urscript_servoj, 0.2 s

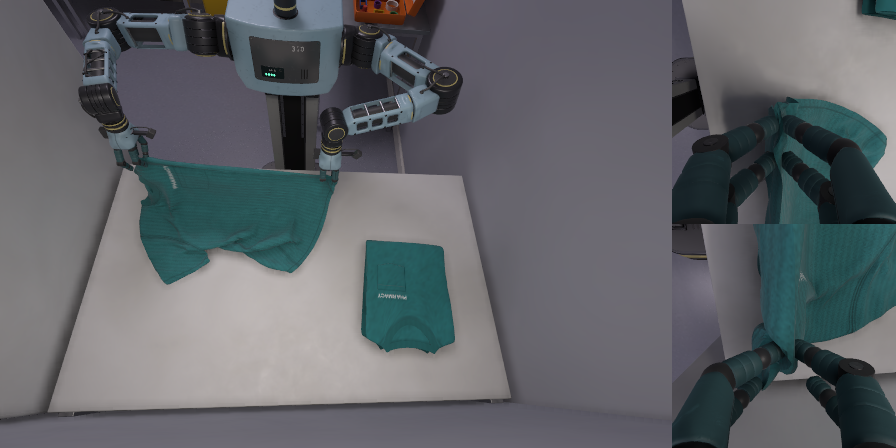R joints 118 105 -114 122 84 -91 18, 354 -440 199, 9 0 -100, 100 0 9, 0, tips 19 -5 129, 19 12 132, -19 28 131, -19 -28 131. L joints 101 49 -105 128 -93 79 79, 378 135 180, 8 0 -100, 100 0 8, 0, tips 19 4 131, 19 -11 131, -19 -13 131, -19 4 132. Torso joints 731. Base. Camera 963 75 1056, -43 9 -90, 1 100 9
servoj([2.0575, 1.8286, -1.9904, 2.1282, 1.4684, -1.5886, 0.3144]) # right
rq_move(254) # right
set_thumb([0.019, -0.005, 0.129]) # right
set_index([0.019, 0.012, 0.132]) # right
set_middle([-0.019, 0.028, 0.131]) # right
set_ring([-0.019, -0.028, 0.131]) # right
servoj([1.7657, 0.8505, -1.8337, 2.2298, -1.6157, 1.3832, 1.3712]) # left
rq_move(255) # left
set_thumb([0.019, 0.004, 0.131]) # left
set_index([0.019, -0.011, 0.131]) # left
set_middle([-0.019, -0.013, 0.131]) # left
set_ring([-0.019, 0.004, 0.132]) # left
set_torso([0.731])
set_base([0.000, 0.000, 0.0000])

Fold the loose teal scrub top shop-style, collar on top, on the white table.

servoj([2.0017, 1.9037, -2.0433, 2.1763, 1.4197, -1.5697, 0.2986]) # right
rq_move(255) # right
set_thumb([0.019, 0.004, 0.124]) # right
set_index([0.019, -0.002, 0.126]) # right
set_middle([-0.019, 0.028, 0.132]) # right
servoj([1.7090, 0.8534, -1.9019, 2.2872, -1.6620, 1.3408, 1.4283]) # left
set_thumb([0.019, -0.024, 0.111]) # left
set_index([0.019, 0.029, 0.100]) # left
set_middle([-0.019, 0.029, 0.101]) # left
set_ring([-0.019, -0.037, 0.097]) # left
set_base([0.000, 0.000, -0.0001])
